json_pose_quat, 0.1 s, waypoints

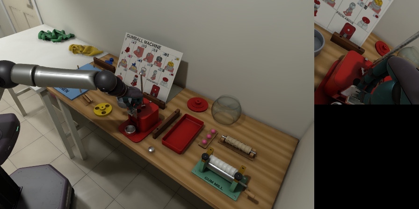R 741 -15 164, 0 1 -100, 82 57 1, 0, tips 15 38 124, 24 52 125, 6 54 125, -10 43 56, -22 42 51. Base. Camera 730 -745 823, 12 73 -67, 99 -17 0
{"arm": {"position": [0.741, -0.015, 0.164], "rotation": [0.002, -0.463, -0.886, -0.007], "gripper": 0.000, "thumb": [0.015, 0.038, 0.124], "index": [0.024, 0.052, 0.125], "middle": [0.006, 0.054, 0.125], "ring": [-0.010, 0.043, 0.056], "little": [-0.022, 0.042, 0.051]}, "base": [0.000, 0.000, 0.000]}

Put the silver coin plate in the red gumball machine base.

{"arm": {"position": [0.743, -0.014, 0.162], "rotation": [-0.008, -0.463, -0.886, -0.019], "thumb": [0.017, 0.052, 0.119], "index": [0.022, 0.045, 0.122], "middle": [0.006, 0.048, 0.122], "ring": [-0.010, 0.042, 0.056], "little": [-0.021, 0.041, 0.052]}}
